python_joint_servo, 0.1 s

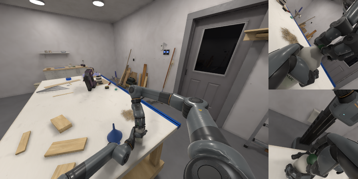R joints 58 77 -59 75 -66 114 42, 466 -354 158, 0 -2 -100, -89 46 -1, 36, tips 15 20 124, 26 73 125, 6 72 125, -14 65 121. L joints 65 -4 -85 49 -109 -17 -94, 455 -391 83, -27 -96 -9, -96 27 1, 16, tips 20 -36 119, 26 -68 121, 6 -69 122, -15 -73 121. Torso joints 676. Camera 123 -54 597, 74 -54 -40, -59 -81 0
right.servo_j([1.007, 1.350, -1.029, 1.312, -1.152, 1.996, 0.725])
right.gripper.move(0.036)
right.move_thumb(0.015, 0.020, 0.124)
right.move_index(0.026, 0.073, 0.125)
right.move_middle(0.006, 0.072, 0.125)
right.move_ring(-0.014, 0.065, 0.121)
left.servo_j([1.130, -0.061, -1.489, 0.858, -1.911, -0.291, -1.634])
left.gripper.move(0.016)
left.move_thumb(0.020, -0.036, 0.119)
left.move_index(0.026, -0.068, 0.121)
left.move_middle(0.006, -0.069, 0.122)
left.move_ring(-0.015, -0.073, 0.121)
torso.move(0.676)

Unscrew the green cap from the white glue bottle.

right.servo_j([1.008, 1.345, -1.030, 1.303, -1.153, 1.997, 0.722])
right.gripper.move(0.049)
right.move_thumb(0.016, 0.014, 0.124)
right.move_index(0.027, 0.078, 0.125)
right.move_middle(0.006, 0.080, 0.125)
right.move_ring(-0.015, 0.079, 0.121)
left.servo_j([1.129, -0.074, -1.510, 0.830, -1.928, -0.322, -1.602])
left.gripper.move(0.001)
left.move_thumb(0.023, -0.068, 0.103)
left.move_index(0.024, -0.049, 0.117)
left.move_middle(0.006, -0.068, 0.121)
